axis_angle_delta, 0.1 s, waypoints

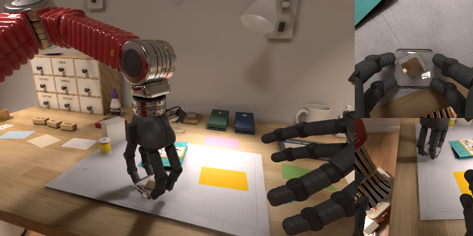R 553 33 145, -59 60 -53, 71 70 0, 126, tips 18 -74 147, 18 74 147, -18 74 147, -18 -74 147. L 447 231 37, 1 0 -100, 26 -96 0, 46, tips 18 31 146, 18 -31 146, -18 -31 146, -18 31 146. Camera 318 -121 305, 44 83 -33, 89 -46 2

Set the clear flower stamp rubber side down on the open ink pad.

right position: 0.0 0.0 0.0; rotation: -0.14 0.96 0.25 0.5; thumb: 0.0 0.0 0.0; index: 0.0 0.0 0.0; middle: 0.0 -0.1 0.0; ring: 0.0 0.1 -0.1
left position: 0.0 0.1 0.0; rotation: -0.26 0.95 -0.17 0.5; gripper: 3.2; thumb: 0.0 -0.3 -0.1; index: 0.0 0.4 -0.1; middle: 0.0 0.4 -0.1; ring: 0.0 -0.4 -0.1
